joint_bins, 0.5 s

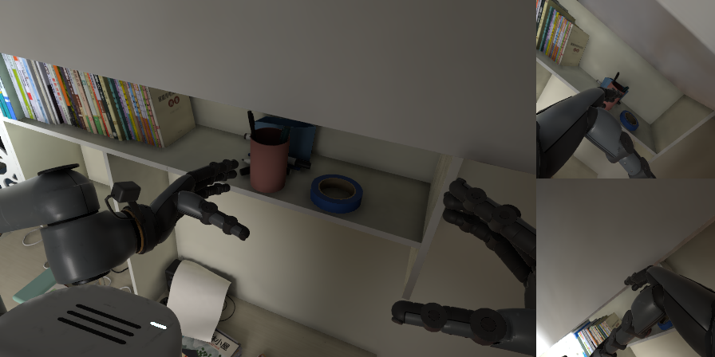R joints 37 60 52 126 -79 72 -93, 269 -199 277, 19 98 2, 89 -18 41, 96, tips 17 -13 122, 29 106 124, 6 107 125, -18 107 121. L joints 68 85 -4 138 -106 76 -40, 403 57 148, 53 -82 -22, -84 -54 -2, 96, tips 25 31 113, 31 -127 112, 6 -137 115, -20 -131 109. Torso joints 872. Camera -1 -154 496, 77 32 -56, 41 -91 5

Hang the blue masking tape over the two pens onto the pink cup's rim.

128 128 128 128 128 128 128 255 128 128 128 128 128 128 128 128 128 128 128 128 141 81 52 93 62 97 77 255 128 128 128 128 128 128 128 128 128 128 128 128 128
